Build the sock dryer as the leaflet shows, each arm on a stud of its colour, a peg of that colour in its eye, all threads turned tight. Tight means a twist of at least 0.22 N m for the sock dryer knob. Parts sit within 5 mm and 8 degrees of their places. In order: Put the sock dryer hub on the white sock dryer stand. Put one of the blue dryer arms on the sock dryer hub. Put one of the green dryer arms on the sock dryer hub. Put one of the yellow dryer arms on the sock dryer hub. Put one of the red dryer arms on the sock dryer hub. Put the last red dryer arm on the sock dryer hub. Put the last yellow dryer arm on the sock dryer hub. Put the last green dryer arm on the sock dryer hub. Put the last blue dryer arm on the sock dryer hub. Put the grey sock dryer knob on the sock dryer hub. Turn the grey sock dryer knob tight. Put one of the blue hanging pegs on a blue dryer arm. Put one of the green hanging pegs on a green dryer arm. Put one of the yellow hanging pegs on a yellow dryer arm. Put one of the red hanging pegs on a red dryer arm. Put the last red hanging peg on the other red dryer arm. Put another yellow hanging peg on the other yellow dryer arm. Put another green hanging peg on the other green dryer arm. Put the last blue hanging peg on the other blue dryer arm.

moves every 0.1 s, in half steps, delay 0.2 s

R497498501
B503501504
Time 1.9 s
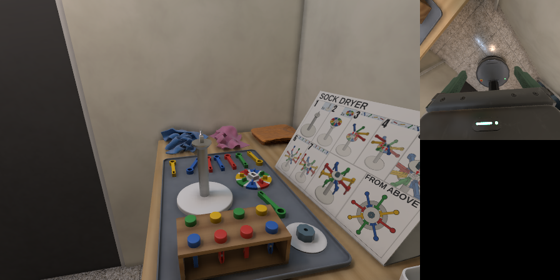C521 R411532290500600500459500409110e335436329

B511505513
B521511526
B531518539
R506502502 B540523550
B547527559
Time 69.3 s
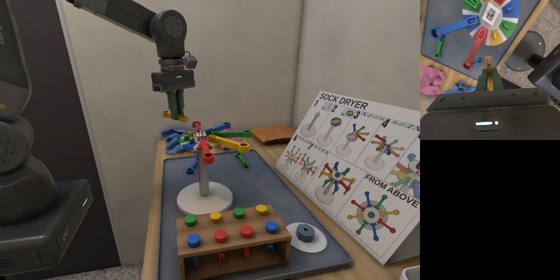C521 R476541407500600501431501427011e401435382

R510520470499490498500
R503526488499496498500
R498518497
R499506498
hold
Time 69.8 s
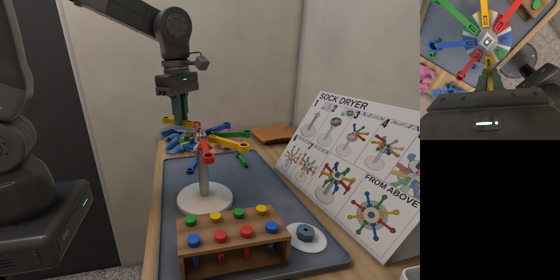C521 R480544397500600500442500418011e403435380

hold
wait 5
R498510501500502500500
R498518501
R498522501500502500500
R497518500
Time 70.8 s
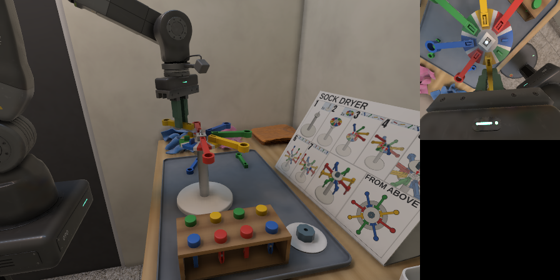C521 R480546397500600500441500419011e404435380

R499516498
R498514501
R497508500
hold
R497500500501498502500
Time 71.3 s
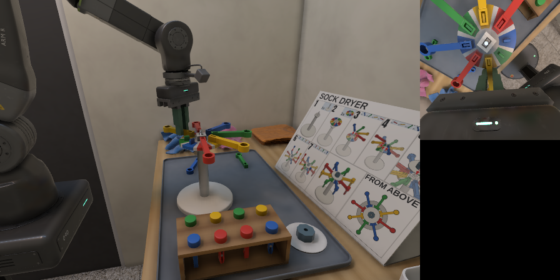C521 R480550397500600500441500419011e407436381

hold
R497500500500500500500
hold
hold
R497500500500500500514
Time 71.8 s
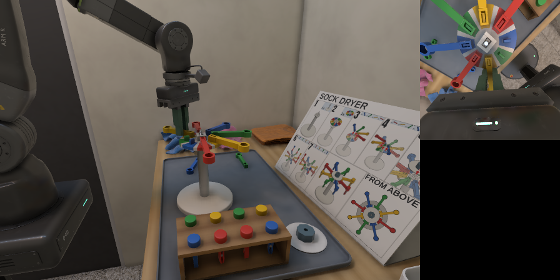C521 R480551397500600500442500419011e407436381

hold
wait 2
R500498500
R500486500
R500474500
R506460505500502500500
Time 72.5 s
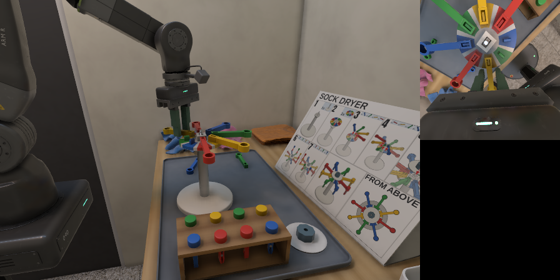C521 R480551397500600500442500419025e407436381

R518456514500506500500
R538470531500512500500
R560488550500518500500
R580498567500524500500
R592502576500528500500
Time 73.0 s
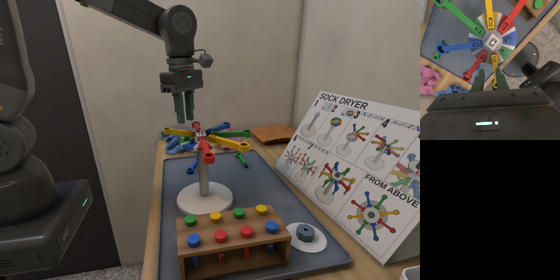C521 R484542400500600500438500422025e407436382

R596508581502530499500
R594518582502532499500
R589536578502534499500
R581558572502536499500
R567582562502536499500
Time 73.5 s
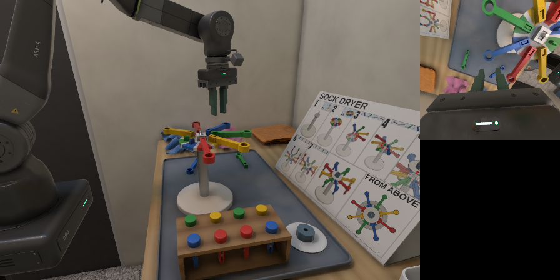C521 R508544421500600500420500441025e428447395

R551600552502536499500
R534612539502534499500
R523616530500530497500
R516606521500524497500
R510588513502518499500
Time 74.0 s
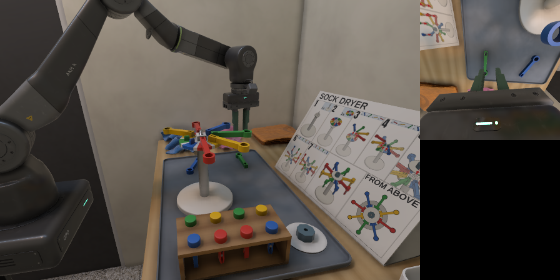C521 R525567437499600500405499470025e447465409

R504562505
R500538500500504500500
R498516497
hold
hold
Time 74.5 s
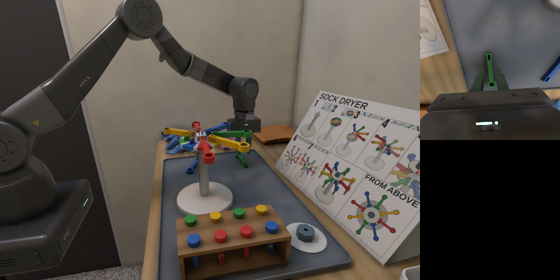C521 R528588441500600500401500484025e455477415

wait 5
R498496497
hold
hold
hold
R499508498
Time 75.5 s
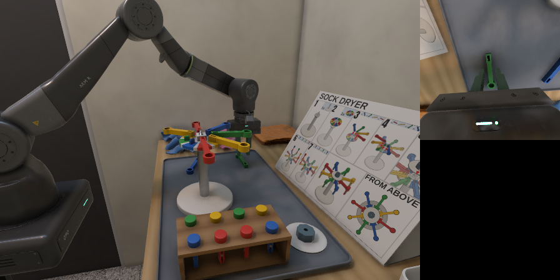C521 R528588440500600500401500484025e455477415

R500516500
R500526500
R499532498
R499530498
R499522498
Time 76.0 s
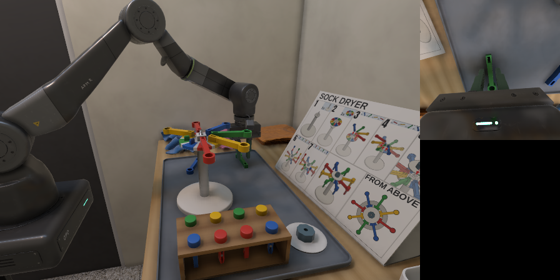C521 R528593441500600500401500484025e456479416

hold
hold
R499498498
R499500498502498499475
hold
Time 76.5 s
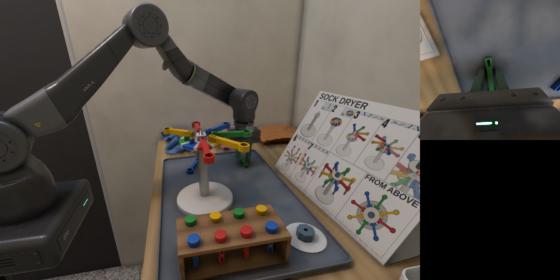C521 R528597441500600500401500484025e458482417

R499498498500500500500
hold
hold
hold
hold
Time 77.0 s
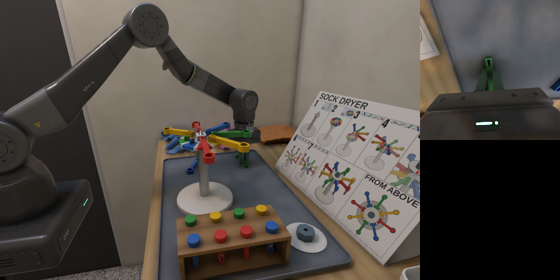C521 R528597441500600500401500483011e458482417

hold
R498484497
R498468497
R495442494500494500500
R492418489500486500500
R485396476500472500500
R479384468500458500500
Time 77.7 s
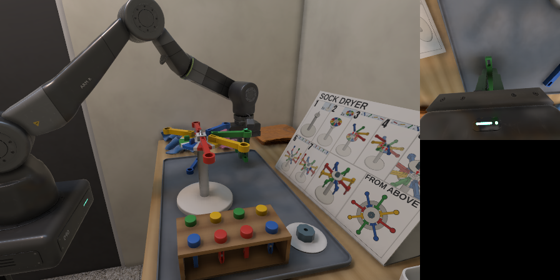C521 R527588440500600500402500480011e456478415

R475378464500452500500
R474376462500450500500
R470378457498448501500
R463384450498446501500
R450400440500442500500
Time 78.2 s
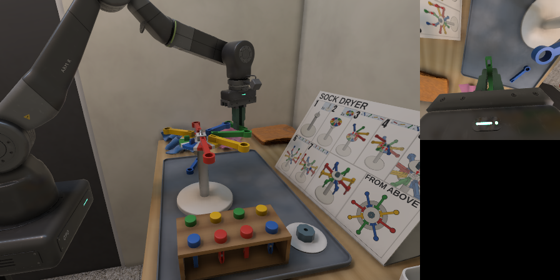C521 R522557432501600501418501443011e443460405

R436418428500438500500
R423444418498436501500
R413470410498438501500
R409496408498444501500
R409512408498448501500
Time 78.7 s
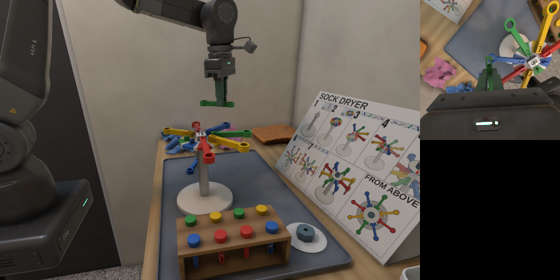C521 R506535413500600500461500408011e424444391

R411520412498450501500
R415522416500454500500
R430522433500464500500
R448520451498472501500
R471524472498484501500
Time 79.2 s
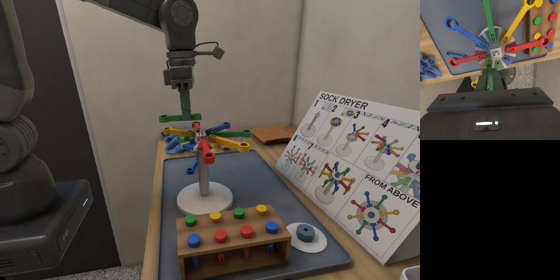C521 R482539390500600501506501400011e404435378

R487524490
R498516497500498500500
hold
hold
hold
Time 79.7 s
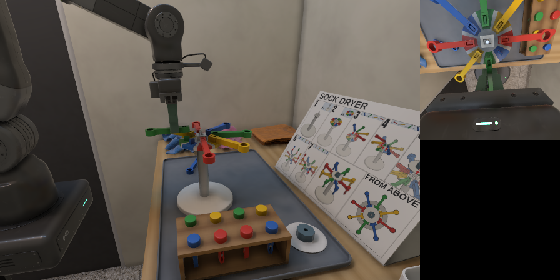C521 R477544385500600500517500401011e400434376

hold
R498500501
R500500503
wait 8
R499510498
R499520498
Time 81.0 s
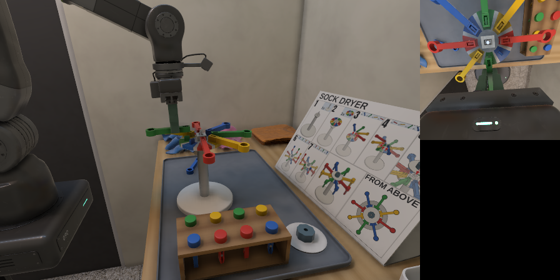C521 R477544385500600500517500401011e401434376

R499522498498500501500
R499518498
R499516498
R497514500
R497508500
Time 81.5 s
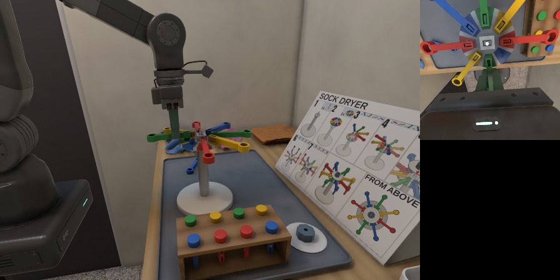C521 R477549385500600499517499401011e403435377

hold
R497502500501502502500
hold
hold
R497502500500500500514
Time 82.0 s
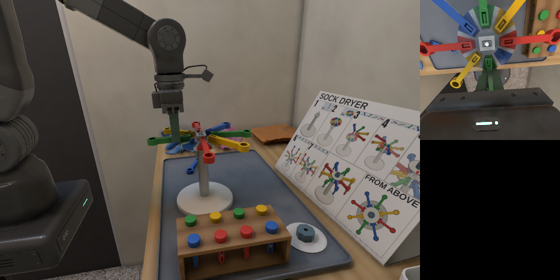C521 R477550385500600500516500401011e404435377

hold
hold
hold
R500498500
R500486500
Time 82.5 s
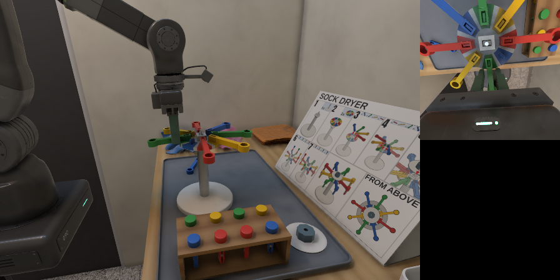C521 R477551385500600500516500401025e404435377

R498472501500498500500
R499458508500492500500
R501452522500484500500
R508460547500468500500
R512472573500448500500
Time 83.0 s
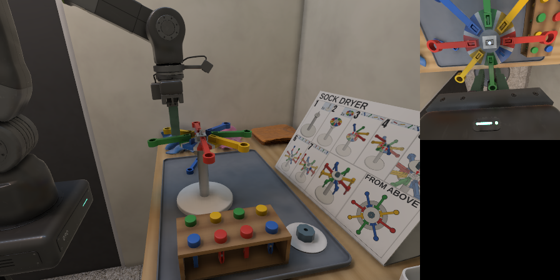C521 R477544386500600500520500402025e401435376

R516478598500430500500
R516478615500420500500
R517492622500416500500
R517512622502418499500
R513546608502432499500
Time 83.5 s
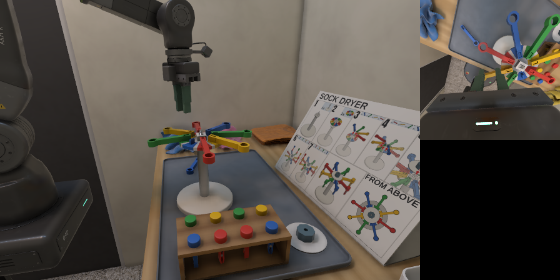C521 R481537410500600499571500429025e403435382

R507576590502448499500
R502602566503466500500
R499618546503482500500
R496626531500494500500
R495626524
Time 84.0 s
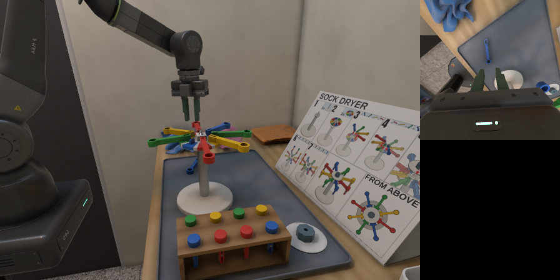C521 R484555435500600500596500472025e415442398

R496612518
R497594512
R496564505
R497538500
R498516497
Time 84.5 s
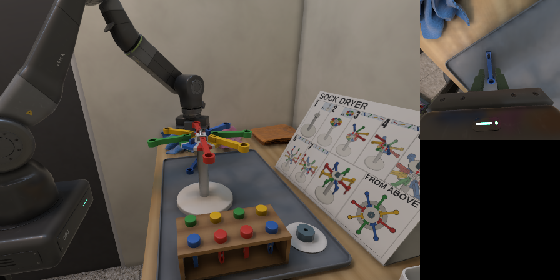C521 R483585441500600499596500474025e429454413

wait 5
R498498497
hold
R498498497
hold
hold
R498506497
R499514496
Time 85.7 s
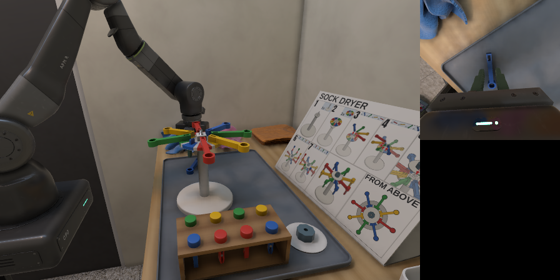C521 R483589441500600500596500474025e431457416

R500526497
R499532498
R499530498
R499520498
R499510498
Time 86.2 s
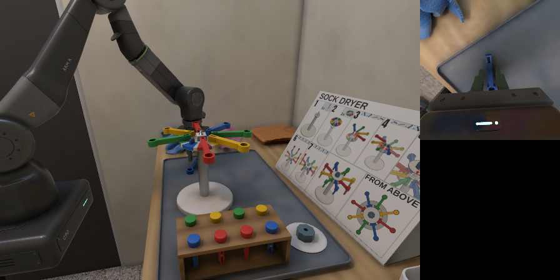C521 R483594441500600500596500474025e434460418

hold
hold
R499498498502500499475
hold
hold
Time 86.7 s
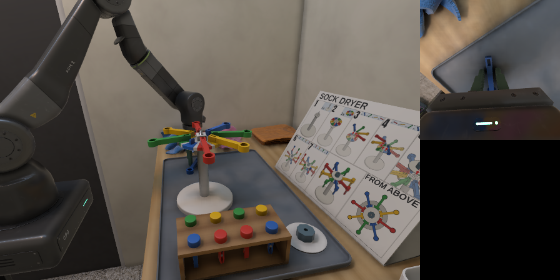C521 R483597441500600500596500474025e435462419

hold
hold
hold
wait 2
R499484498
R499468498
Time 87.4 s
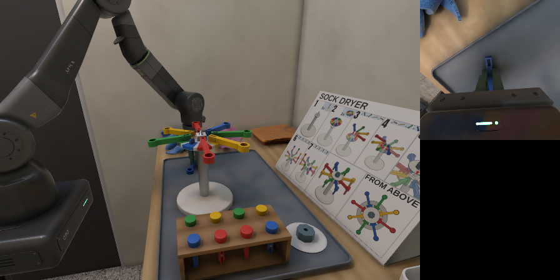C521 R483597441500600500596500474011e435462419

R498440497
R498414497500502500500
R498388497500506500500
R499374498500510500500
R498368497498512501500
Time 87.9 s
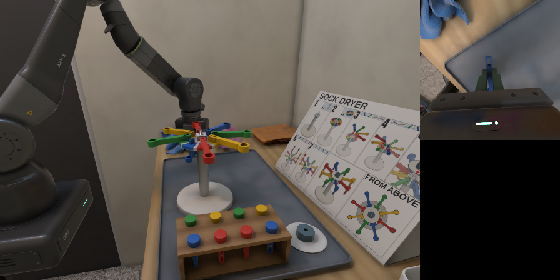C521 R483582440501600500596499473011e429455414

R498368494498512501500
R499372478501512502500
R499380458501514502500
R500402430500514500500
R499428406500514500500
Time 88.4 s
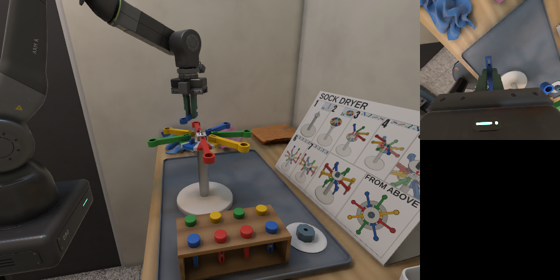C521 R483547438500600501592500462011e415442400

R500462383500514500500
R500490370498512501500
R500508367497512500500
R500516370499512498500
R501520372499510498500
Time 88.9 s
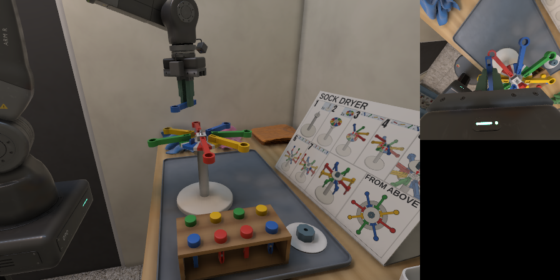C521 R483535409500600501587501451011e404436384

R500520377498510501500
R500522397498508501500
R501522422499506498500
R501524454
R498526481
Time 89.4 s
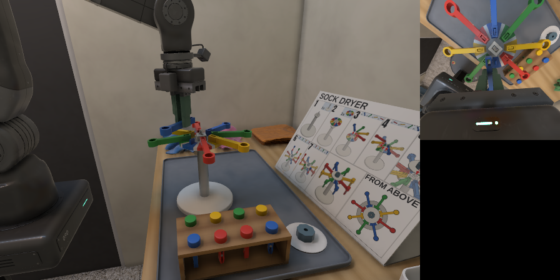C521 R483540378500600501582501443011e403435375

R499518496498500501500
hold
hold
hold
hold
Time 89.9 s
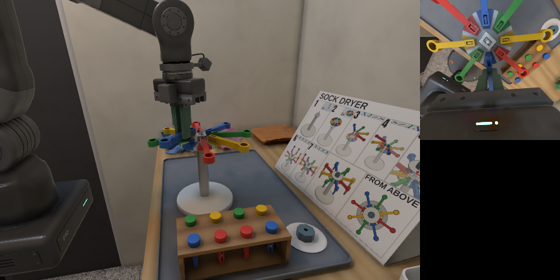C521 R483544374500600500582500442011e406435374

hold
R498500501
hold
R498500501
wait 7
R499510498
R499518498
R499520498
R499518498
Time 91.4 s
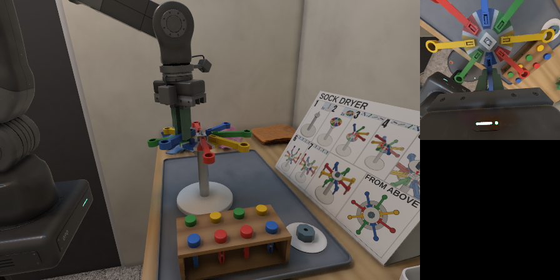C521 R483546374500600500582500442011e406435374

R499516498
R497516500499500498500
hold
R497502500500500500500
hold
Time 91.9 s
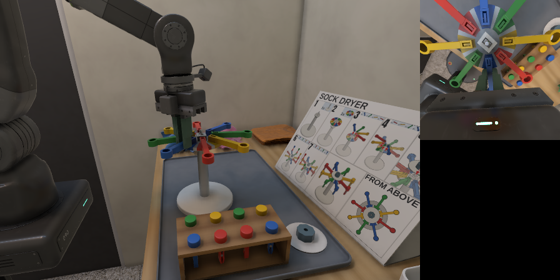C521 R483551374501600500581499442011e409436375

hold
R497500500500500500514
hold
hold
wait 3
R500492500
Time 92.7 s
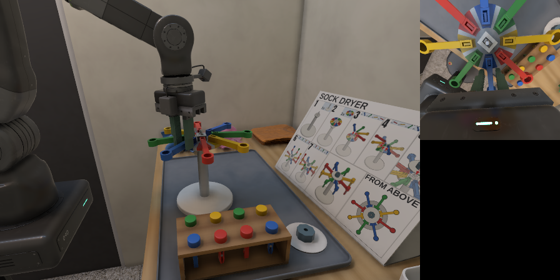C521 R483551374501600500581500442025e409436375

R500480500
R506466498
R515454494
R539460486500502500527
R571476474500506500500
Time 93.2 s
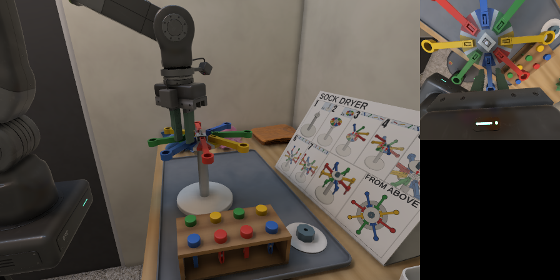C521 R484546374501600500581500442025e407436375

R600490467500506500500
R616492461500506500500
R623494458500508500500
R625500456500508500500
R620516457499508498500
